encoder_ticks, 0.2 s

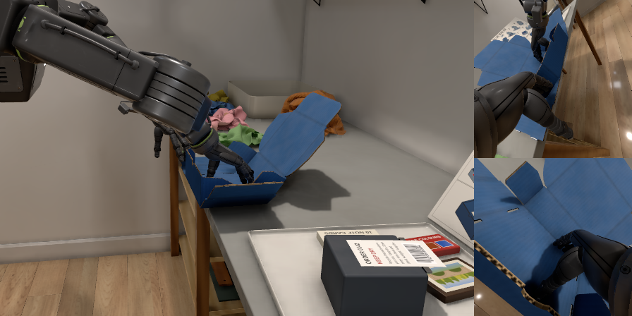R joints 68 26 -102 103 24 -70 90, 500 -25 12, 4 0 -100, 99 10 4, 81, tips 9 -12 102, 17 88 105, 3 90 104, -11 90 102, -23 88 86. L joints 85 68 -124 122 50 -16 19, 398 186 30, 6 -9 -99, -57 82 -11, 81, tips 13 11 103, 18 -89 104, 3 -89 106, -10 -90 102, -26 -89 85. Torso joints 727. Base. Camera 235 -1029 390, 26 92 -28, 96 -27 3
2821,2344,891,3218,2322,1252,3067,81,9,-12,102,17,88,105,3,90,104,-11,90,102,-23,88,86,3010,2825,633,3432,2615,1865,2261,81,13,11,103,18,-89,104,3,-89,106,-10,-90,102,-26,-89,85,727,0,0,2048

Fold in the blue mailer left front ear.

2813,2343,887,3209,2315,1262,3071,81,13,-9,104,17,89,105,3,89,105,-11,90,102,-23,88,86,3123,2724,532,3351,3037,1910,1867,81,12,10,103,18,-90,104,3,-89,106,-10,-90,102,-24,-87,86,725,0,0,2048
